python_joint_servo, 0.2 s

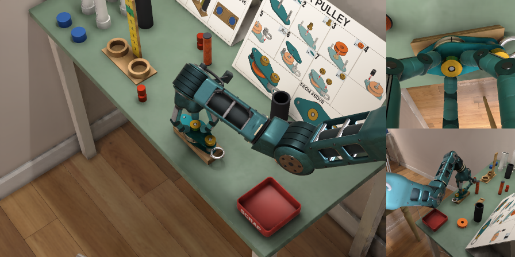R joints -14 37 74 -33 -89 -126, 602 73 65, 0 1 -100, -70 71 1, 30, tips 0 -23 152, 20 12 152, -20 12 152. Torso joints 615. Base. Camera -105 724 1316, 45 -41 -80, -70 -71 -3
arm.servo_j([-0.250, 0.641, 1.293, -0.580, -1.545, -2.196])
arm.gripper.move(0.030)
arm.move_thumb(0.000, -0.023, 0.152)
arm.move_index(0.020, 0.012, 0.152)
arm.move_middle(-0.020, 0.012, 0.152)
torso.move(0.615)
base.move(0.000, 0.000, 0.000)

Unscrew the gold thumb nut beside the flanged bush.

arm.servo_j([-0.271, 0.745, 1.087, -0.704, -1.735, -1.786])
arm.gripper.move(0.033)
arm.move_thumb(0.000, -0.025, 0.152)
arm.move_index(0.022, 0.012, 0.152)
arm.move_middle(-0.022, 0.013, 0.152)
